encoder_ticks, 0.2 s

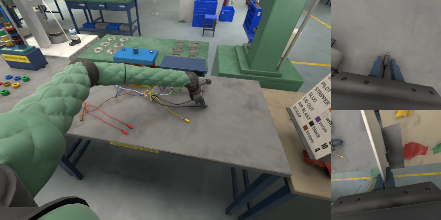R joints 108 66 -99 95 -72 92 22, 775 -478 379, -3 20 -98, 13 -97 -20, 4. L joints 76 34 -97 86 90 -46 -21, 878 38 17, 17 -47 -87, -94 -33 0, 25. Torso joints 770. Base. Head 19 45. Camera 144 23 671, 66 24 -71, 33 -94 -1
3275,2799,920,3127,1233,3093,2296,4,2917,2431,943,3032,3067,1529,1808,25,770,0,0,2048,2270,2554

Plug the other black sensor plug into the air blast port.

3275,2800,922,3126,1237,3094,2295,0,2915,2431,943,3031,3066,1530,1808,25,770,0,0,2048,2269,2554
